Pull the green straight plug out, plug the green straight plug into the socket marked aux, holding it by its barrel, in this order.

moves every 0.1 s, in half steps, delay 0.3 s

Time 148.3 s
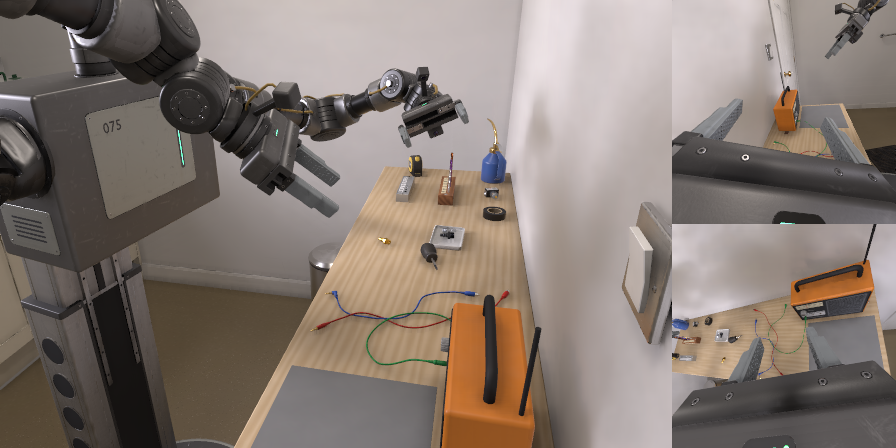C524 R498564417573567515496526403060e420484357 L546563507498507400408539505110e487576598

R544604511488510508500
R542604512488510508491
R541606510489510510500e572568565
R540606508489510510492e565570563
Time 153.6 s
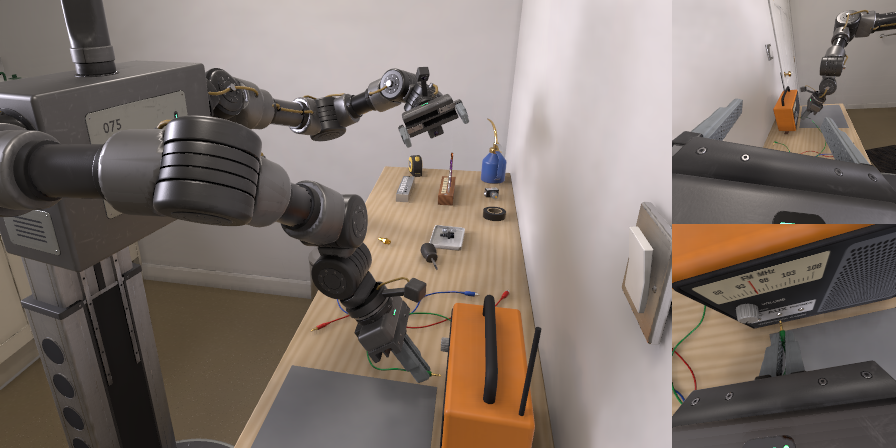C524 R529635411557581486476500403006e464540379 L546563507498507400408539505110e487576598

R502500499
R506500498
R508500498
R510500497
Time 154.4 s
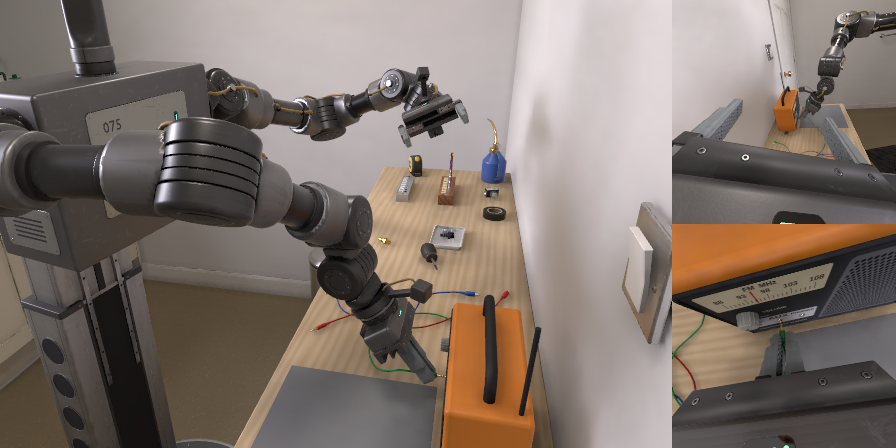C524 R532635411557581486476500403006e465541379 L546563507498507400408539505110e487576598

R523500495499500498500
R525500494
R523500495
hold
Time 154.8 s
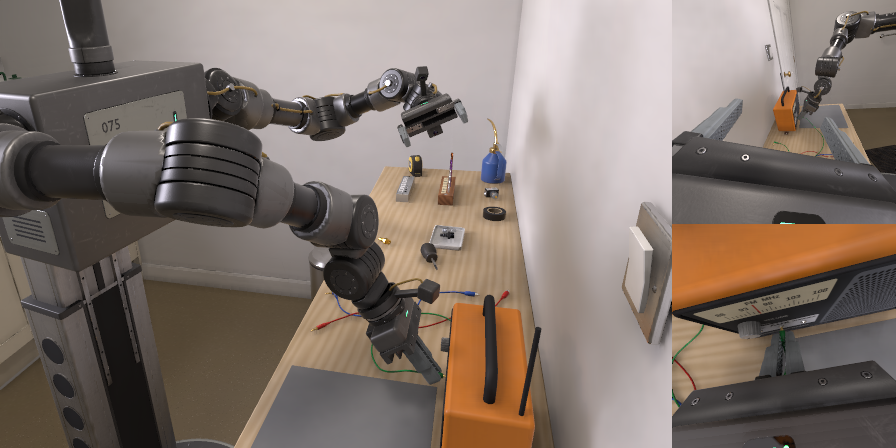C524 R534635410556582486476499403006e465541380 L545562507498507400408539505110e487576598

R511500496
R504500499
R500500500
R496500501
hold
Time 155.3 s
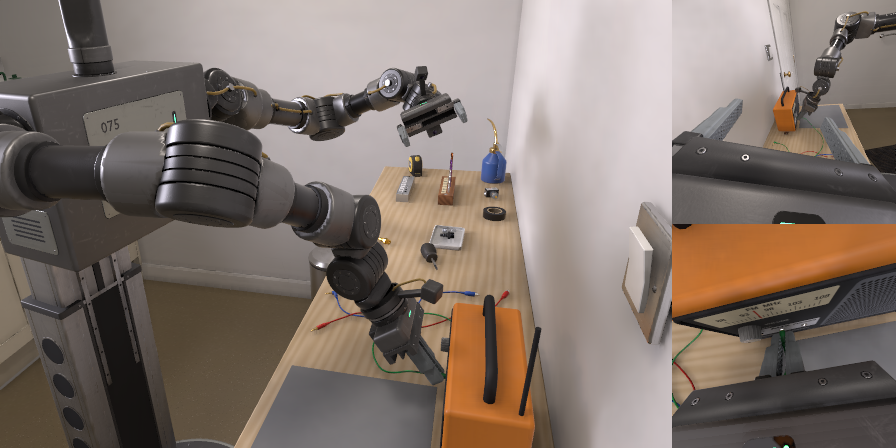C524 R534635410556581486476499403006e465541380 L546563507498507400408539505110e487576598

R496500501
hold
hold
R496500501500500500520
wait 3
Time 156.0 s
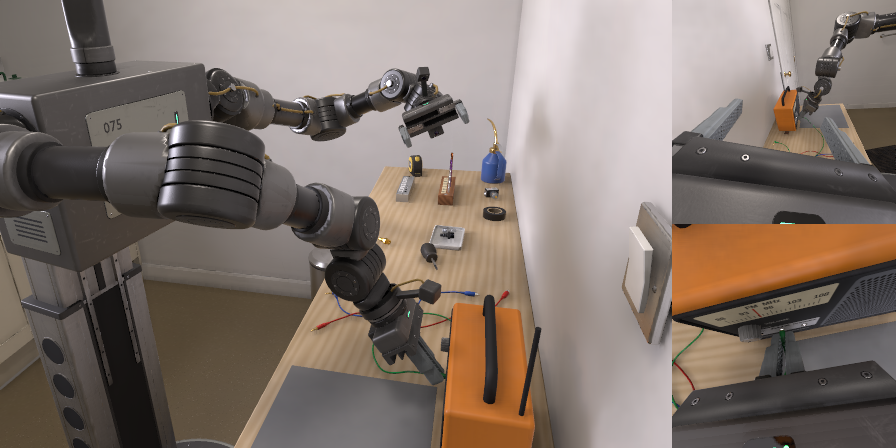C524 R534635410557581485476499403006e465541380 L546563507498507400408539505110e487576598

hold
hold
R492490501
R480472504e497472497
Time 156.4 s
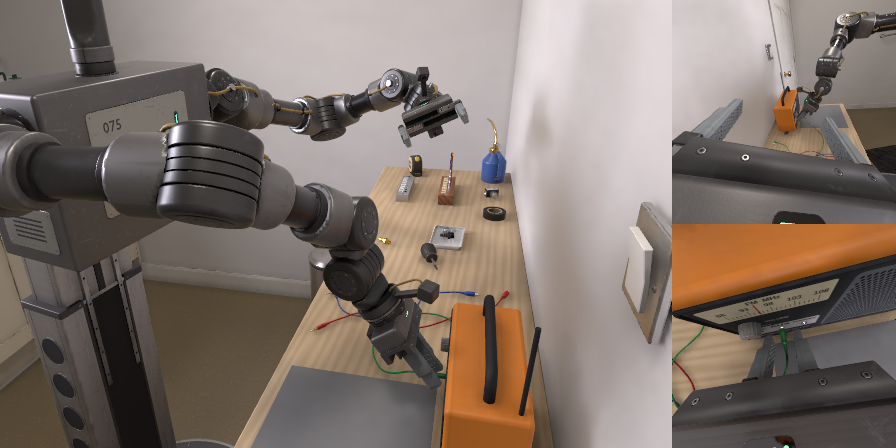C524 R534635410557581485476499403026e465541380 L546563507498507400408539505110e487576598

R465452509500500500514e491452492
R449438512e489442491
R439434513500500500529e487440492
R437436514e486440494
R440446511500500500525e487448498
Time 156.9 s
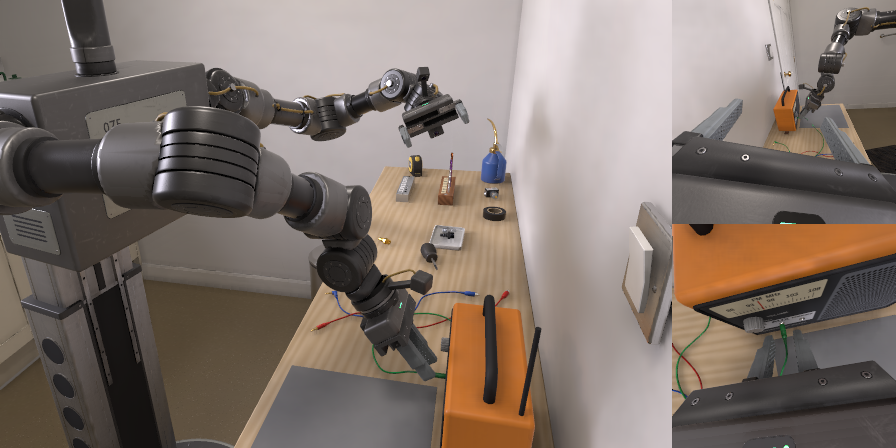C524 R529629411557581486476500403026e463533378 L546563507498507400408539505110e487576598

R449456510
R466472507
R484488503
R496498501
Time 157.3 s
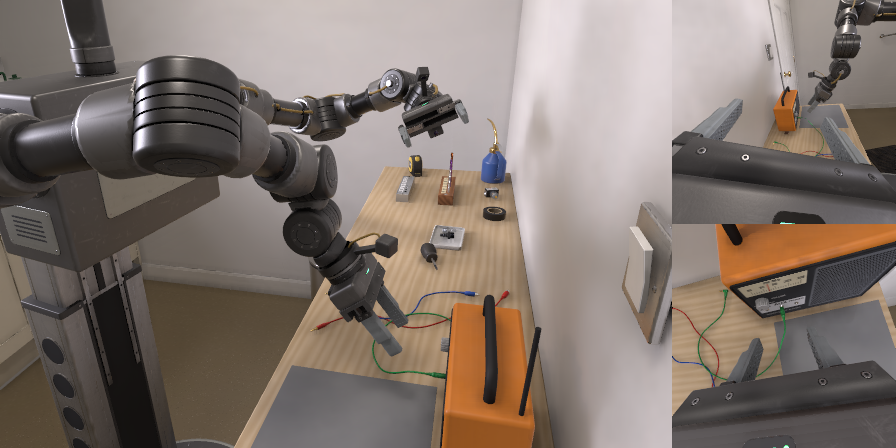C524 R517616414558580486476500403070e460523377 L546563507498507400408539505110e487576598

hold
hold
hold
hold
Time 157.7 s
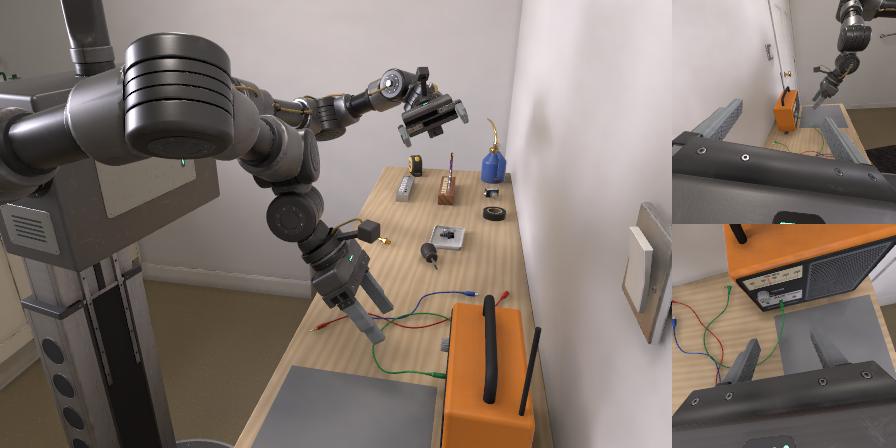C524 R514614415557581486476500403070e460521378 L546563507498507400408539505110e487576598

hold
hold
hold
hold
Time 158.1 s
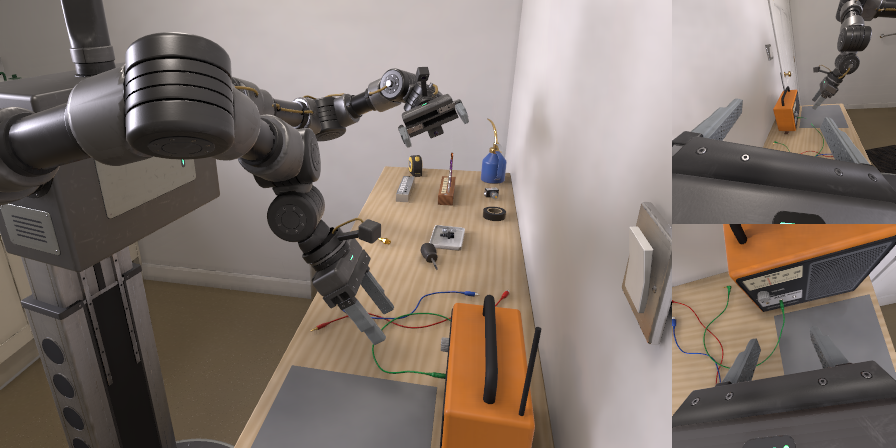C524 R514614415557581486476500403070e460521378 L546563507498507400408539505110e487576598

hold
hold
hold
hold
